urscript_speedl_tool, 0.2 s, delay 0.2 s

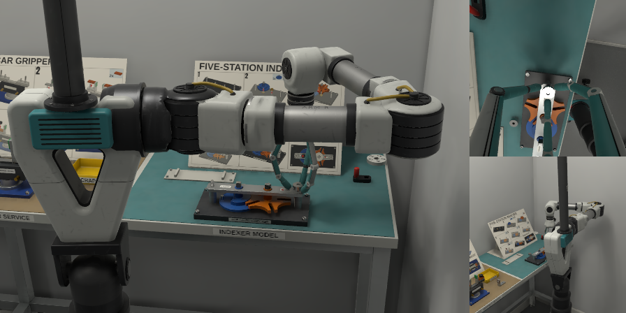R 138 691 1290, 0 100 0, -51 0 -86, 31, tips 0 -22 199, 19 11 199, -19 11 199. Base. Camera 766, -1 43 90, 100 2 0

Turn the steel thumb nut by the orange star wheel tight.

speedl(in_tool([0.000, -0.002, -0.002, 0.00, 0.01, -2.23]), a=5)
rq_move(208)
set_thumb([0.000, 0.000, 0.000])
set_index([0.000, 0.000, 0.000])
set_middle([0.000, 0.000, 0.000])
set_base([0.000, 0.000, 0.00])
